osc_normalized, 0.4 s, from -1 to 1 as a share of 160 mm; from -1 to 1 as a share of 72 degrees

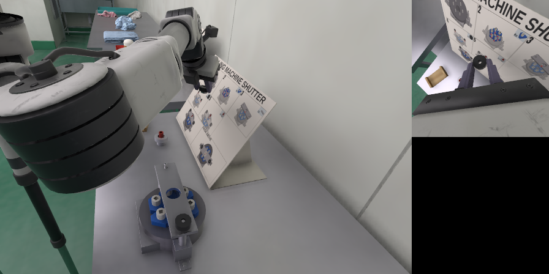R 656 168 240, 34 51 -79, 84 -55 1, 29. Base. Camera 519 -471 503, 20 80 -56, 98 -19 8

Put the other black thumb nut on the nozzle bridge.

[0.000, 0.000, 0.000, 0.000, 0.000, 0.000, 1.00, -0.624, 0.022, -0.144]
